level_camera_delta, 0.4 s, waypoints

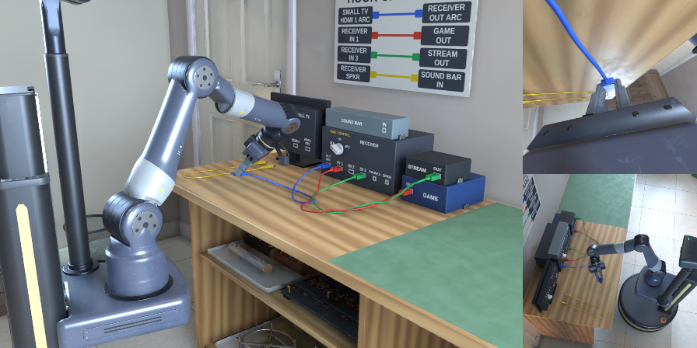R -69 420 1532, -61 75 26, -38 0 -92, 20. Base. Camera 478, 0 27 96, 100 1 0

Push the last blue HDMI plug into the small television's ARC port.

R534492534500553500480 B500500500
